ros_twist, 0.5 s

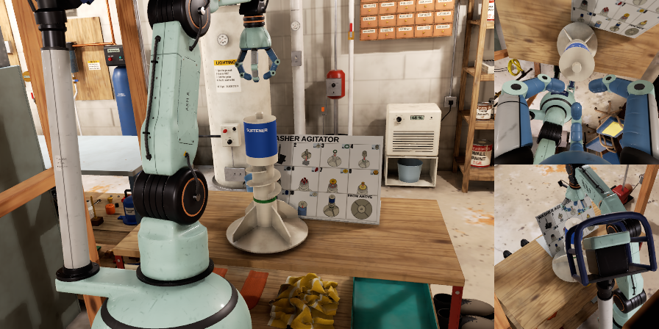R 423 -87 1228, 0 1 -100, -36 -93 -1, 40, tips 0 -28 132, 24 14 132, -24 14 132. Base. Camera -771 -386 1409, 90 26 -33, 26 -96 -7

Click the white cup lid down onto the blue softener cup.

finished: true
